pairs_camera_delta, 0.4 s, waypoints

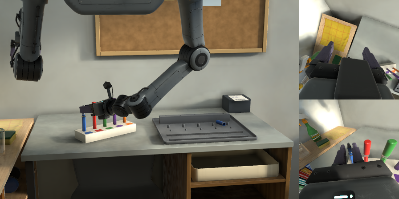R -267 39 1780, -79 7 61, 59 -19 78, 23. L -546 -178 1877, -23 79 57, 94 5 32, 94. Base. Camera 579, 0 -97 -23

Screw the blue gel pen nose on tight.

R: position x=+20 y=-20 z=-19 rotation rx=-1.6 ry=-1.8 rz=-2.7 | L: position x=+1 y=+0 z=+0 rotation rx=+0.0 ry=+0.1 rz=+0.1 | base forward=+0 left=+0 turn_left=+0.0
